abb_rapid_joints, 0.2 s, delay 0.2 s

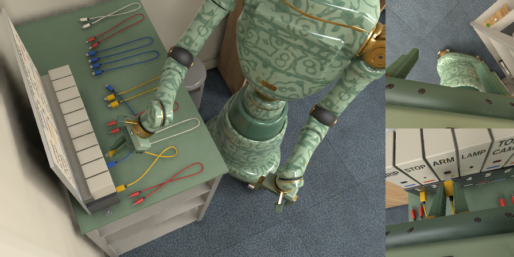R joints 40 15 -21 84 20 -100 81, 636 -318 973, 59 -42 -69, -58 -81 1, 15. L joints 17 -4 -3 90 42 -128 49, 431 198 789, 0 0 -100, 0 -100 0, 110. Torso joints 383. Base. Camera 934 40 2041, -42 -16 -89, -50 87 8
T_ROB_R: MoveAbsJ [40.3,14.8,-20.7,84.0,19.5,-100.3,80.6], vmax, fine, tool0;
T_ROB_R: g_MoveTo 14.9;
T_ROB_L: MoveAbsJ [16.9,-4.2,-3.4,90.0,42.3,-128.1,49.3], vmax, fine, tool0;
T_ROB_L: g_MoveTo 110.0;
Set_torso [383.4];
Set_base [0.0,0.0,0.0];

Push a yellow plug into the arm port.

T_ROB_R: MoveAbsJ [42.4,15.5,-21.4,79.9,19.1,-97.0,79.4], vmax, fine, tool0;
T_ROB_R: g_MoveTo 0.0;
T_ROB_L: MoveAbsJ [17.1,-4.2,-3.5,89.7,42.2,-127.9,49.2], vmax, fine, tool0;
